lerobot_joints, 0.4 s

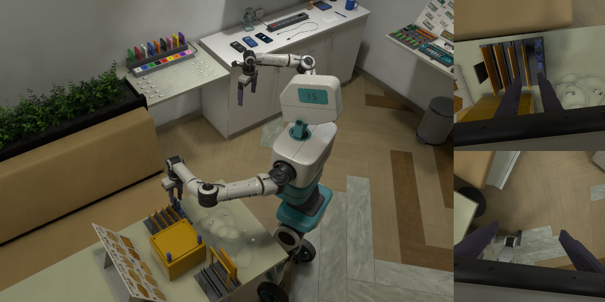R joints 125 40 -110 82 -65 98 -142, 501 -259 392, 0 0 -100, 0 -100 0, 128. L joints 97 54 -111 82 -88 78 7, 515 389 156, 0 8 -100, -35 -93 -7, 34. Torso joints 391. Base. Camera -399 1376 1906, 37 -59 -72, -84 -55 2
{"right_j1.pos": 125.3, "right_j2.pos": 40.4, "right_j3.pos": -110.3, "right_j4.pos": 81.7, "right_j5.pos": -64.6, "right_j6.pos": 97.5, "right_j7.pos": -141.8, "right_grip.pos": 100, "left_j1.pos": 97.4, "left_j2.pos": 54.2, "left_j3.pos": -110.8, "left_j4.pos": 82.4, "left_j5.pos": -87.7, "left_j6.pos": 78.1, "left_j7.pos": 7.2, "left_grip.pos": 27, "t1.pos": 390.9, "forward.pos": 0.0, "left.pos": 0.0, "turn_left.pos": 0.0}

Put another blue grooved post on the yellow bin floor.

{"right_j1.pos": 125.3, "right_j2.pos": 40.4, "right_j3.pos": -110.3, "right_j4.pos": 81.7, "right_j5.pos": -64.6, "right_j6.pos": 97.5, "right_j7.pos": -141.8, "right_grip.pos": 100, "left_j1.pos": 91.9, "left_j2.pos": 49.1, "left_j3.pos": -109.0, "left_j4.pos": 76.2, "left_j5.pos": -84.5, "left_j6.pos": 73.3, "left_j7.pos": 5.2, "left_grip.pos": 27, "t1.pos": 390.9, "forward.pos": 0.0, "left.pos": 0.0, "turn_left.pos": 0.0}
